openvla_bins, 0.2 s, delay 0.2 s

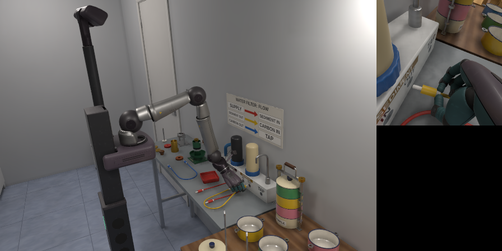R 287 353 1572, 42 80 43, 41 26 -87, 0, tips 17 37 106, 19 54 108, 7 45 62, -10 43 56, -22 42 51. Base. Camera 1701, -9 -94 -32

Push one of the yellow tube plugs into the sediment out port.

128 128 128 128 128 128 1 128 128 128 128 128 128 128 128 128 128 128 128 128 128 128 128 128 128
